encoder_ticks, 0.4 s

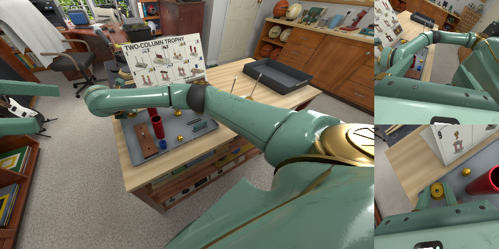R joints 87 8 -81 74 72 -115 -49, 663 -76 66, 55 -32 -77, -50 -87 0, 32. L joints 71 32 -26 112 -94 96 -45, 429 58 327, -17 -92 -36, -98 12 15, 110. Torso joints 245. Camera 170 -45 456, 53 -38 -76, -58 -82 0
3034,2139,1123,2885,2871,736,1485,32,2860,2415,1747,3326,979,3142,1533,110,245

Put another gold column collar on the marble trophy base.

3117,2236,1163,3040,3033,600,1536,0,2862,2414,1748,3327,979,3142,1536,110,244
